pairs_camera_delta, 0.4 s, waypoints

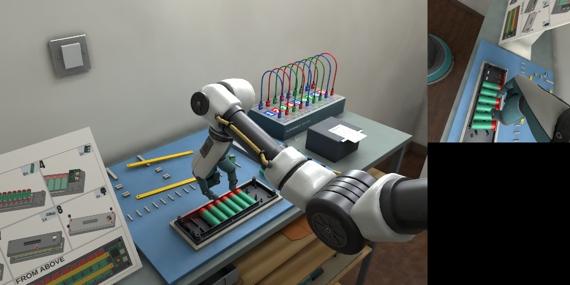R 22 109 819, 37 72 59, -87 48 -5, 15, tips 15 26 125, 15 70 126, 6 43 74, -10 40 66, -22 39 60. Base. Camera 595, -1 -86 -51

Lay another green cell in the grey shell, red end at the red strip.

position x=+28 y=-36 z=+20 rotation rx=+4.1 ry=+27.9 rz=+16.9 grip=-1 thumb thumb_x=+0 thumb_y=+0 thumb_z=+0 index index_x=+0 index_y=-2 index_z=+0 middle middle_x=+0 middle_y=+0 middle_z=+0 ring ring_x=+0 ring_y=+0 ring_z=-1 little little_x=+0 little_y=+0 little_z=+0 | base forward=+0 left=+0 turn_left=+0.0
